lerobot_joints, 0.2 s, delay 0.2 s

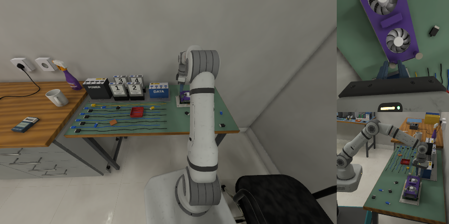R joints 13 37 76 0 67 -74, 672 -139 94, 0 0 -100, -88 48 -1, 26. Torso joints 408. Camera 2 131 590, 67 -17 -72, -24 -97 0
{"j1.pos": 12.8, "j2.pos": 36.8, "j3.pos": 76.0, "j4.pos": -0.1, "j5.pos": 66.9, "j6.pos": -74.1, "grip.pos": 24, "t1.pos": 408.3}

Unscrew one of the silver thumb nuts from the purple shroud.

{"j1.pos": 12.9, "j2.pos": 36.8, "j3.pos": 75.9, "j4.pos": 0.2, "j5.pos": 66.9, "j6.pos": -24.4, "grip.pos": 24, "t1.pos": 408.4}
